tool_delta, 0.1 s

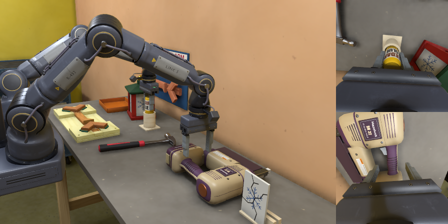R 102 428 923, 0 100 0, -88 0 -47, 76. L -86 438 1444, 0 100 0, -52 0 85, 40. Base. Camera 1411, 0 31 95, 100 -1 0

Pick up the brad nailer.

R497497532500500500500 L499500502500500500496 B500500500
